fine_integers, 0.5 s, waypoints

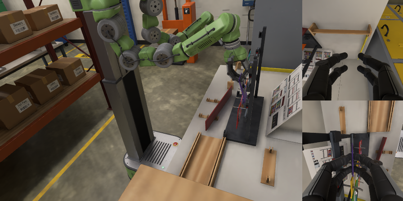R 647 -87 331, 25 -1 -97, -97 0 -25, 0, tips 18 -6 145, 18 6 146, -18 6 145, -18 -6 146. L 483 531 229, 64 0 -77, 0 100 0, 24, tips 19 20 147, 18 -20 147, -18 -20 147, -18 20 147. Base. Camera 761 -995 863, -47 68 -56, 87 46 -17
64742,-8731,33112,-20913,20869,-2755,0,1849,-580,14536,1842,630,14596,-1842,639,14546,-1842,-573,14568,48313,53111,22888,-50,24442,31,2434,1851,2019,14685,1842,-2015,14665,-1842,-2028,14665,-1842,2017,14653,0,0,0

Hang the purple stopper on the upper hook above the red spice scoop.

65296,-8689,33028,-20841,20786,-2821,0,1849,2196,12716,1842,-3312,11632,-1842,-3154,11656,-1842,3300,11605,48319,53125,22875,-44,24442,44,2448,1850,2021,14694,1842,-1962,14665,-1842,-2000,14656,-1842,2055,14642,-6,-9,-1
